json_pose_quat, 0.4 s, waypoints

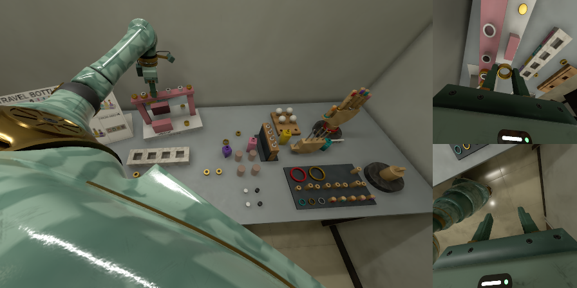R 332 -377 272, -1 0 -100, 51 -86 0, 54. L 396 580 243, -15 9 -98, -60 -80 2, 31. Base. Head 35 56. Camera 94 41 665, 46 32 -83, 57 -82 0
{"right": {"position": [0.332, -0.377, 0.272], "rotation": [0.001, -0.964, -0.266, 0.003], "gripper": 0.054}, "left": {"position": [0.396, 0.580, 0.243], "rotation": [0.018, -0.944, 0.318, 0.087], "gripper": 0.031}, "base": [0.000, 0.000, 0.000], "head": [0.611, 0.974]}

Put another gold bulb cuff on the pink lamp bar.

{"right": {"position": [0.331, -0.378, 0.272]}, "left": {"position": [0.426, 0.608, 0.242], "rotation": [0.030, -0.942, 0.322, 0.094], "gripper": 0.000}, "base": [0.000, 0.000, -0.001], "head": [0.610, 0.974]}
